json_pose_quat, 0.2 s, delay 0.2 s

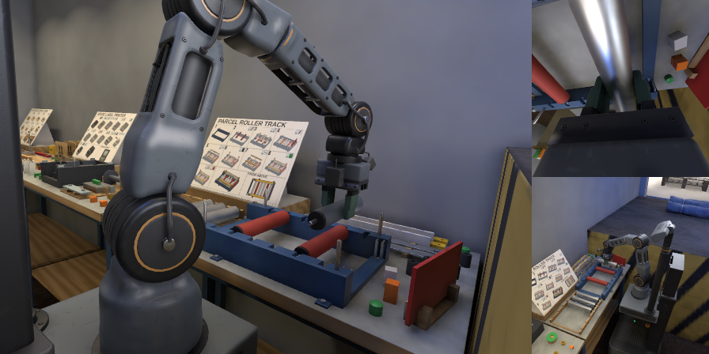R 421 -123 131, 1 1 -100, -3 -100 -1, 37. Base. Camera -189 -356 299, 81 56 -17, 58 -81 6
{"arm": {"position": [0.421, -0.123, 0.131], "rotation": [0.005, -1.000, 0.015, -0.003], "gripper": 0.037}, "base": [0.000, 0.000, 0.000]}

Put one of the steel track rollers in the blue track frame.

{"arm": {"position": [0.421, -0.153, 0.080], "rotation": [0.001, -1.000, 0.015, -0.002], "gripper": 0.000}}
